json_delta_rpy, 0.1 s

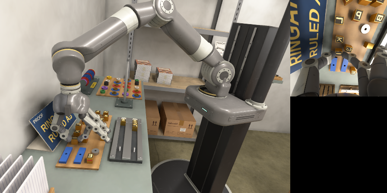R 700 58 42, -4 2 -100, -97 24 4, 17, tips 0 -21 175, 30 115 166, 0 19 177, -30 117 163. Base. Camera 726 636 463, -40 -83 -39, -91 38 13

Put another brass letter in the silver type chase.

{"arm": {"position": {"x": -1.2, "y": -0.6, "z": 11.1}, "grip": 0.01, "index": {"index_x": 0.0, "index_y": -1.2, "index_z": 0.7}, "middle": {"middle_x": 0.0, "middle_y": -0.1, "middle_z": -1.0}, "ring": {"ring_x": 0.0, "ring_y": -2.3, "ring_z": 1.8}}}
